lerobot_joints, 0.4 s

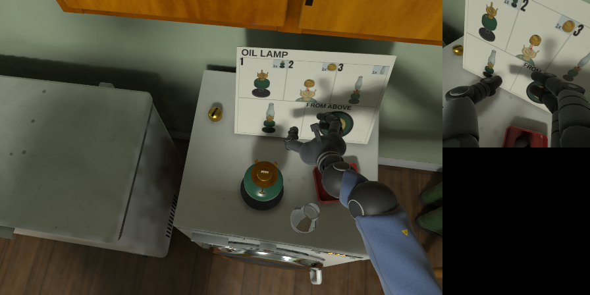R joints 62 54 -70 96 -37 -21 163, 982 -293 163, 69 31 -65, 54 -83 17, 56, tips 0 -40 177, 15 39 178, -15 39 178. Torso joints 817. Camera 541 -243 1113, 31 16 -94, 31 -95 -6
{"j1.pos": 62.5, "j2.pos": 54.0, "j3.pos": -70.1, "j4.pos": 95.5, "j5.pos": -36.6, "j6.pos": -21.2, "j7.pos": 163.3, "grip.pos": 37, "thumb_x.pos": 0.0, "thumb_y.pos": -40.1, "thumb_z.pos": 176.8, "index_x.pos": 15.2, "index_y.pos": 38.6, "index_z.pos": 178.2, "middle_x.pos": -15.2, "middle_y.pos": 38.5, "middle_z.pos": 178.0, "t1.pos": 817.0}

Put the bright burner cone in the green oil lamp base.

{"j1.pos": 56.0, "j2.pos": 42.5, "j3.pos": -61.6, "j4.pos": 96.4, "j5.pos": -36.8, "j6.pos": -43.5, "j7.pos": 167.5, "grip.pos": 37, "thumb_x.pos": 0.0, "thumb_y.pos": -39.8, "thumb_z.pos": 176.8, "index_x.pos": 15.2, "index_y.pos": 38.2, "index_z.pos": 178.2, "middle_x.pos": -15.2, "middle_y.pos": 38.0, "middle_z.pos": 177.9, "t1.pos": 817.3}
